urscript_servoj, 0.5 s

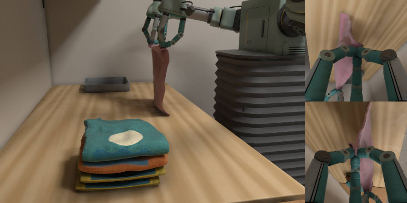R joints 101 28 -76 106 133 -119 -18, 497 -76 247, 23 11 -97, -73 67 -10, 2, tips 0 -11 144, 8 5 143, -6 1 142. L joints 123 35 -107 109 -100 87 94, 496 127 248, 23 -11 -97, 65 76 7, 1, tips 0 8 143, 6 -2 143, -9 -3 143. Torso joints 263. Base. Camera 705 1041 289, -18 -95 -24, -98 18 0
servoj([1.7578, 0.4841, -1.3280, 1.8543, 2.3173, -2.0846, -0.3180]) # right
rq_move(251) # right
set_thumb([0.000, -0.011, 0.144]) # right
set_index([0.008, 0.005, 0.143]) # right
set_middle([-0.006, 0.001, 0.142]) # right
servoj([2.1518, 0.6042, -1.8761, 1.9047, -1.7499, 1.5255, 1.6455]) # left
rq_move(254) # left
set_thumb([0.000, 0.008, 0.143]) # left
set_index([0.006, -0.002, 0.143]) # left
set_middle([-0.009, -0.003, 0.143]) # left
set_torso([0.263])
set_base([0.000, 0.000, 0.0000])

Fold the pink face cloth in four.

servoj([1.8167, 0.4967, -1.3395, 1.9092, 2.3616, -2.0798, -0.2702]) # right
rq_move(232) # right
set_thumb([0.000, 0.008, 0.132]) # right
set_index([-0.015, -0.009, 0.124]) # right
set_middle([0.015, -0.009, 0.124]) # right
servoj([2.1959, 0.6169, -1.8558, 1.9599, -1.7436, 1.5519, 1.6780]) # left
rq_move(227) # left
set_thumb([0.000, -0.009, 0.131]) # left
set_index([-0.017, 0.009, 0.124]) # left
set_middle([0.016, 0.009, 0.124]) # left
set_base([0.000, 0.000, -0.0001])
